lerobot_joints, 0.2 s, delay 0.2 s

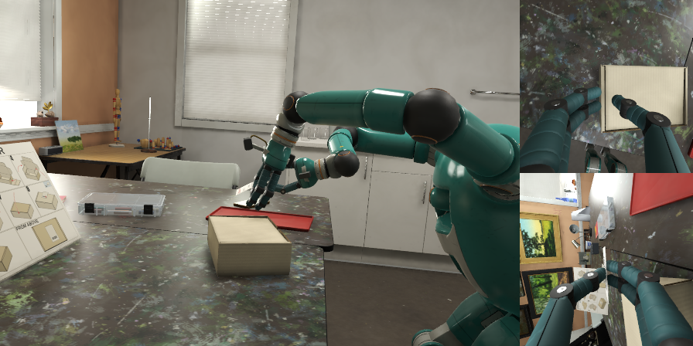R joints 119 43 -86 112 20 -99 -81, 637 -38 928, 94 -14 -31, -32 -6 -95, 0, tips 0 -7 145, 12 6 146, -12 5 146. L joints 132 78 -92 94 -86 72 -27, 635 269 931, 37 -1 -93, 29 -95 13, 14, tips 0 16 145, 12 -15 146, -12 -15 147. Torso joints 342. Base. Camera 495 1252 1144, 13 -98 -15, -99 -14 6
{"right_j1.pos": 118.7, "right_j2.pos": 43.0, "right_j3.pos": -86.5, "right_j4.pos": 112.2, "right_j5.pos": 20.1, "right_j6.pos": -98.8, "right_j7.pos": -80.6, "right_grip.pos": 0, "right_thumb_x.pos": 0.0, "right_thumb_y.pos": -7.3, "right_thumb_z.pos": 144.7, "right_index_x.pos": 11.5, "right_index_y.pos": 5.6, "right_index_z.pos": 146.0, "right_middle_x.pos": -11.5, "right_middle_y.pos": 5.4, "right_middle_z.pos": 145.9, "left_j1.pos": 131.9, "left_j2.pos": 78.3, "left_j3.pos": -92.2, "left_j4.pos": 94.0, "left_j5.pos": -86.4, "left_j6.pos": 72.4, "left_j7.pos": -26.9, "left_grip.pos": 11, "left_thumb_x.pos": 0.0, "left_thumb_y.pos": 16.4, "left_thumb_z.pos": 145.5, "left_index_x.pos": 11.5, "left_index_y.pos": -15.1, "left_index_z.pos": 146.4, "left_middle_x.pos": -11.5, "left_middle_y.pos": -14.6, "left_middle_z.pos": 146.7, "t1.pos": 341.9, "forward.pos": 0.0, "left.pos": 0.0, "turn_left.pos": 0.0}

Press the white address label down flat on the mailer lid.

{"right_j1.pos": 121.4, "right_j2.pos": 29.7, "right_j3.pos": -86.2, "right_j4.pos": 113.2, "right_j5.pos": 21.1, "right_j6.pos": -103.8, "right_j7.pos": -79.0, "right_grip.pos": 0, "right_thumb_x.pos": 0.0, "right_thumb_y.pos": 3.0, "right_thumb_z.pos": 139.7, "right_index_x.pos": 11.5, "right_index_y.pos": -1.8, "right_index_z.pos": 142.7, "right_middle_x.pos": -11.5, "right_middle_y.pos": -1.5, "right_middle_z.pos": 142.8, "left_j1.pos": 131.9, "left_j2.pos": 78.3, "left_j3.pos": -92.2, "left_j4.pos": 94.0, "left_j5.pos": -86.4, "left_j6.pos": 72.3, "left_j7.pos": -27.0, "left_grip.pos": 11, "left_thumb_x.pos": 0.0, "left_thumb_y.pos": 16.7, "left_thumb_z.pos": 145.7, "left_index_x.pos": 11.5, "left_index_y.pos": -15.4, "left_index_z.pos": 146.5, "left_middle_x.pos": -11.5, "left_middle_y.pos": -15.0, "left_middle_z.pos": 146.9, "t1.pos": 342.3, "forward.pos": 0.2, "left.pos": 0.0, "turn_left.pos": 0.0}
